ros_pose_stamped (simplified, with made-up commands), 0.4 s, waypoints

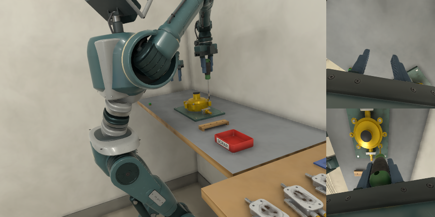R 455 28 221, 1 -2 -100, 99 11 0, 33. L 483 402 135, 0 0 -100, 50 -87 0, 50. Base. Camera -234 -866 380, 41 87 -29, 88 -45 -11
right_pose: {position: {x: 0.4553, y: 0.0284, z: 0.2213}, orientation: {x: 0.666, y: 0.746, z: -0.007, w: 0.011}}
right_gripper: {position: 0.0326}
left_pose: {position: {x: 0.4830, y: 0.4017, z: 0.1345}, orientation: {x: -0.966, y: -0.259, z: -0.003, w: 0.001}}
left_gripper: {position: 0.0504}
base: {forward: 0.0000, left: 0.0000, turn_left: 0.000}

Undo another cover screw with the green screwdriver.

right_pose: {position: {x: 0.4552, y: 0.0285, z: 0.2070}, orientation: {x: 0.619, y: 0.785, z: -0.006, w: 0.011}}
right_gripper: {position: 0.0000}
left_pose: {position: {x: 0.4829, y: 0.4017, z: 0.1345}, orientation: {x: -0.966, y: -0.259, z: -0.002, w: 0.001}}
